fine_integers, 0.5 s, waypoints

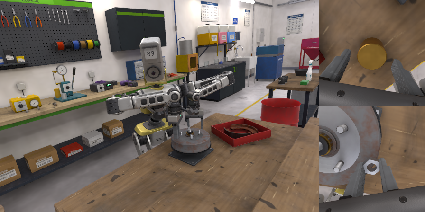R 444 -93 142, 0 -1 -100, 72 -70 0, 25. L 262 146 58, 0 0 -100, -66 -76 0, 73. Base. Camera 1226 -518 567, -88 39 -28, 43 90 -10
44428,-9295,14152,28859,12229,-75,2507,26204,14640,5811,29392,-10973,37,7304,0,0,0

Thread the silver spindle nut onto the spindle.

42837,-635,16291,26237,17166,-32,1512,26212,14632,5853,29389,-10974,53,7304,10,4,1
